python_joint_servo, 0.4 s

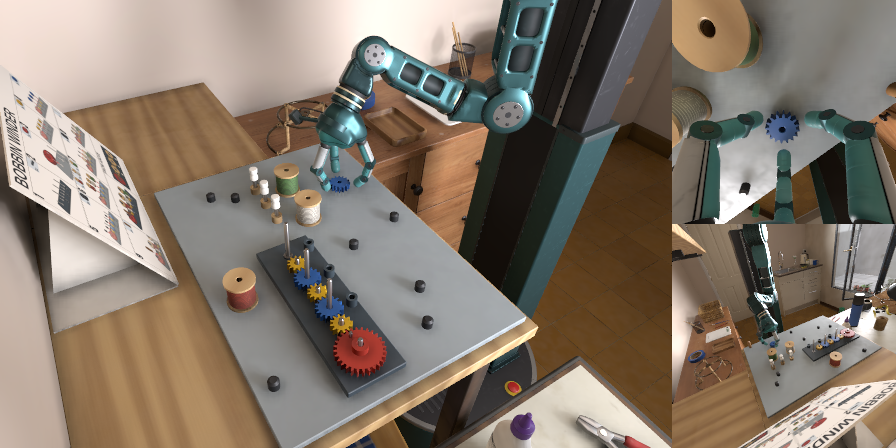R joints 36 -9 124 29 -86 136, 336 -122 956, 0 0 -100, -98 -22 0, 57, tips 0 -37 153, 32 18 152, -32 18 152. Torso joints 820. Base. Camera 761 565 1537, -39 -64 -66, -86 51 1
arm.servo_j([0.636, -0.166, 2.157, 0.509, -1.497, 2.380])
arm.gripper.move(0.057)
arm.move_thumb(0.000, -0.037, 0.153)
arm.move_index(0.032, 0.018, 0.152)
arm.move_middle(-0.032, 0.018, 0.152)
torso.move(0.820)
base.move(0.000, 0.000, 0.000)

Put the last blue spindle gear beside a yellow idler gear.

arm.servo_j([0.636, -0.171, 2.132, 0.510, -1.471, 2.365])
